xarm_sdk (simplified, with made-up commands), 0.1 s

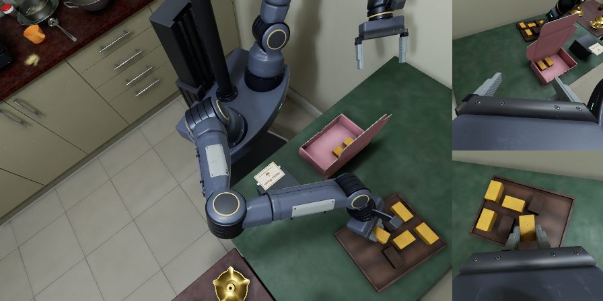R 641 -218 63, 54 -3 -84, -6 -100 0, 31. L 436 224 224, 46 -62 -64, -81 -59 0, 110. Base. Camera 464 -471 931, -37 26 -89, 82 54 -18
right.set_servo_cartesian([640.8, -217.6, 62.5, -179.9, -32.9, -3.6])
right.set_gripper_position(243)
left.set_servo_cartesian([436.0, 224.0, 223.9, -179.7, -50.1, -53.8])
left.set_gripper_position(850)
base.move(0.0, 0.0, 0.0)

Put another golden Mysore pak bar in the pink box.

right.set_servo_cartesian([620.7, -233.8, 99.6, -179.9, -32.8, -5.6])
right.set_gripper_position(221)
left.set_servo_cartesian([435.9, 224.0, 223.9, -179.7, -50.1, -53.8])
